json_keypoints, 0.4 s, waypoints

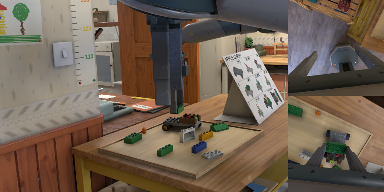R 609 -584 894, 0 0 -100, -19 -98 0, 63. L 515 87 1090, 0 0 -100, 0 -100 0, 128. Base. Camera 404 717 1212, 24 -95 -20, -97 -24 -5
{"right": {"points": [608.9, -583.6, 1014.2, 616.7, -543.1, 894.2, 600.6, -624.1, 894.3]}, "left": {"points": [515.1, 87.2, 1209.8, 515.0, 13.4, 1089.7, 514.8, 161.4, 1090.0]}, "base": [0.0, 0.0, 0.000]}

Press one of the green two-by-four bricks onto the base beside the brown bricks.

{"right": {"points": [609.1, -585.8, 1007.7, 616.2, -552.3, 887.5, 601.5, -620.2, 887.8]}, "left": {"points": [514.9, 87.3, 1209.9, 514.9, 13.4, 1089.8, 514.8, 161.4, 1090.0]}, "base": [-0.1, -0.1, 0.000]}
